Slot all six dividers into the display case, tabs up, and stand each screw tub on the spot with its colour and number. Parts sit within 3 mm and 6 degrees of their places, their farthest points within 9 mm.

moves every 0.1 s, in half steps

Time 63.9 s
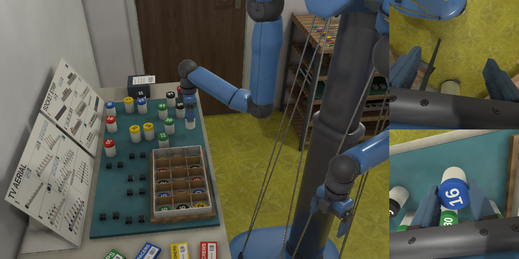C538 R487733566500600500509500400043e554689524 L594733427500600500554500416094e661669471

R496446493500464500500
R488470472500458498500
R478490449500456498500
R468500421500456500500
R461500396500456502500
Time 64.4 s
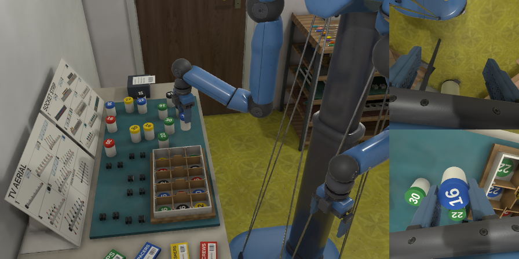C538 R482726552500600501551501414043e553689525 L594733427500600500554500416094e661669470

R458500384498454500500
R460500382498454500500
R462500381498454500500
R466500380498456500500
R467500378498456500500
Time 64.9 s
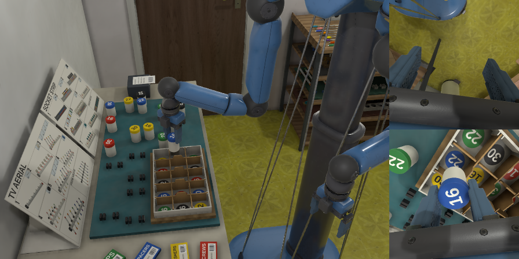C538 R471726519500600501583500444043e549690527 L594733427500600500554500416094e661669470

R471500377498454500500
R473498377498454500500
R475498377498456500500
R480500380498458500500
R484500389498460500500
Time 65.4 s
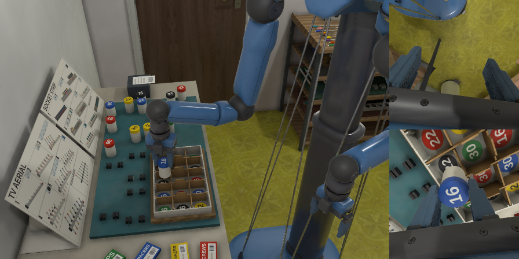C538 R465726485500600501599500483043e536688520 L594733427500600500554500416094e661669470

R489502416498470500500
R493506446498480500500
R497514474
R498516492
R500510500500500500500
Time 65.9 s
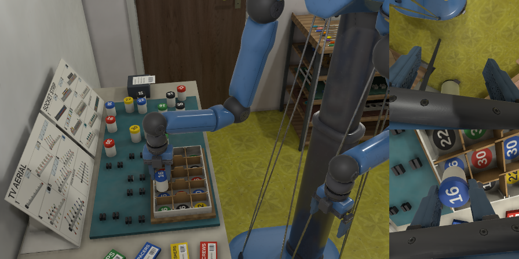C538 R464728474500600500600500496043e531687515 L594733427500600500554500416094e661669470

hold
hold
R498510500502502500500
R498524500504502499500
R500540500
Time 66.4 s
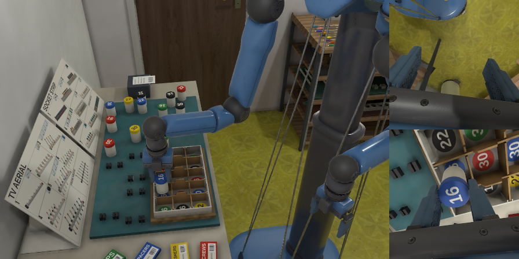C538 R464733474500600502600500496043e531687515 L595733427500600500554500416094e661669471

R502548502
R502542502
R500528500500500500510
R500514500500500500509
R500506500
